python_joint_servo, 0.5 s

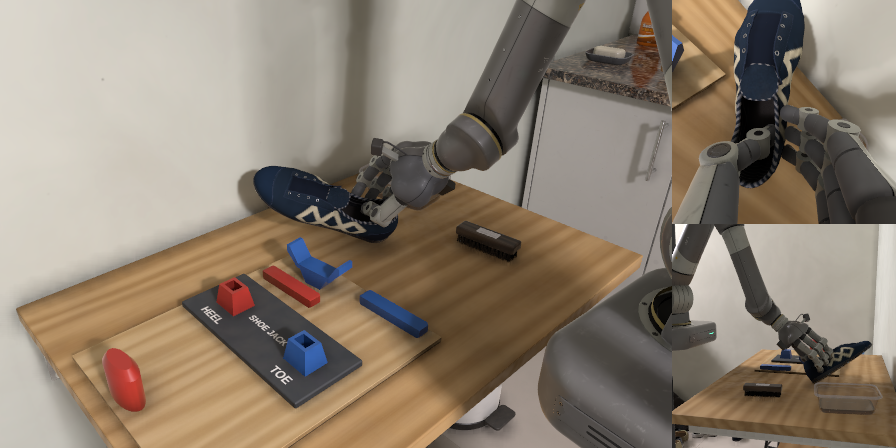R joints 15 25 7 133 -15 -32 65, 646 -27 87, 75 10 -66, 53 -70 49, 3, tips 0 -17 175, 30 4 176, 0 10 178, -30 7 177. Torso joints 680. Base. Camera -94 613 588, 70 -52 -49, -60 -80 -1
arm.servo_j([0.260, 0.443, 0.124, 2.323, -0.255, -0.557, 1.133])
arm.gripper.move(0.003)
arm.move_thumb(0.000, -0.017, 0.175)
arm.move_index(0.030, 0.004, 0.176)
arm.move_middle(0.000, 0.010, 0.178)
arm.move_ring(-0.030, 0.007, 0.177)
torso.move(0.680)
base.move(0.000, 0.000, 0.000)

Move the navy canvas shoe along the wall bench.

arm.servo_j([0.305, 0.580, 0.092, 2.276, -0.311, -0.933, 1.006])
arm.gripper.move(0.000)
arm.move_thumb(0.000, 0.003, 0.165)
arm.move_index(0.030, -0.002, 0.173)
arm.move_middle(0.000, -0.004, 0.172)
arm.move_ring(-0.030, -0.002, 0.173)
